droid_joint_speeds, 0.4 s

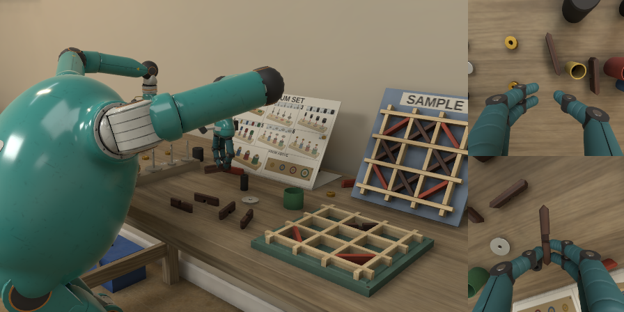R joints 126 42 -88 98 102 -80 -1, 473 2 869, 1 -1 -100, 13 99 0, 6, tips 0 -11 144, 12 12 146, -12 12 146. L joints 117 102 -101 83 -73 79 100, 484 546 870, -1 0 -100, -13 99 0, 23, tips 0 20 145, 12 -19 147, -12 -19 146. Torso joints 374. Base. Camera -338 -1220 1320, 55 79 -28, 82 -57 0

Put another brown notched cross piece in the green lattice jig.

[-0.09, 0.50, 0.05, 0.19, 0.01, -0.09, -0.21, 1.00, 0.000, 0.000, 0.000, 0.000, 0.000, 0.000, 0.000, 0.000, 0.000, -0.23, -0.09, 0.01, -0.79, 0.19, 0.02, -0.25, 0.82, 0.000, 0.000, 0.000, 0.000, 0.000, 0.000, 0.000, 0.000, 0.000, 0.000, 0.000, 0.000, 0.000]
